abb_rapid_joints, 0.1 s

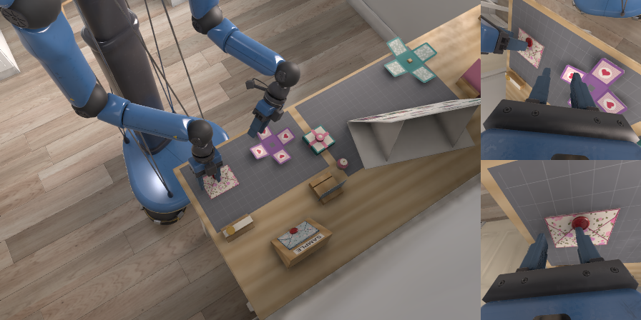R joints -28 -8 96 -17 -80 46, 405 -114 27, 27 -18 -95, 30 95 -10, 50. L joints 0 -2 100 32 -97 2, 419 100 101, -1 -53 -85, 3 85 -53, 37. Torso joints 806. Base. Camera 740 -375 1181, -25 31 -92, 75 67 2
T_ROB_R: MoveAbsJ [-28.0,-8.0,96.2,-16.7,-79.7,46.4], vmax, fine, tool0;
T_ROB_R: g_MoveTo 50.3;
T_ROB_L: MoveAbsJ [0.4,-2.2,99.7,32.1,-97.2,2.1], vmax, fine, tool0;
T_ROB_L: g_MoveTo 37.0;
Set_torso [805.8];
Set_base [0.0,0.0,0.0];

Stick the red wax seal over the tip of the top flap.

T_ROB_R: MoveAbsJ [-28.1,-8.2,97.4,-16.9,-80.8,46.2], vmax, fine, tool0;
T_ROB_R: g_MoveTo 50.4;
T_ROB_L: MoveAbsJ [0.4,-2.2,99.7,32.1,-97.2,2.2], vmax, fine, tool0;
T_ROB_L: g_MoveTo 50.0;
Set_base [0.1,0.0,0.0];
